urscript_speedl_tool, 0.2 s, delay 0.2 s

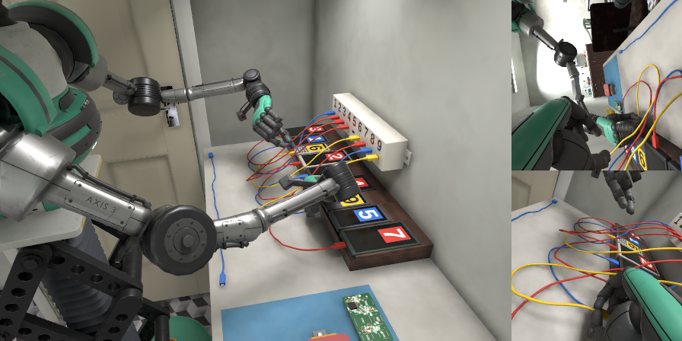R 96 538 670, -15 98 15, -2 -16 99, 0, tips 17 39 106, 19 54 109, 6 43 68, -10 41 60, -22 40 55. L 51 404 794, 70 54 -48, 50 12 86, 11, tips 15 -28 124, 15 -66 126, 7 -43 74, -10 -40 66, -21 -39 59. Base. Camera 1418, -3 52 85, 100 6 0

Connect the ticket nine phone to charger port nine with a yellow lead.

speedl(in_tool([-0.019, 0.003, -0.010, 0.00, 0.00, 0.00]), a=5) # right
rq_move(255) # right
set_thumb([0.000, 0.000, 0.000]) # right
set_index([0.000, 0.000, 0.000]) # right
set_middle([0.000, 0.000, 0.000]) # right
set_ring([0.000, 0.000, 0.000]) # right
set_little([0.000, 0.000, 0.000]) # right
speedl(in_tool([0.000, 0.000, 0.000, 0.00, 0.00, 0.00]), a=5) # left
rq_move(224) # left
set_thumb([0.000, 0.000, 0.000]) # left
set_index([0.000, 0.000, 0.000]) # left
set_middle([0.000, 0.000, 0.000]) # left
set_ring([0.000, 0.000, 0.000]) # left
set_little([0.000, 0.000, 0.000]) # left
set_base([0.000, 0.000, 0.00])
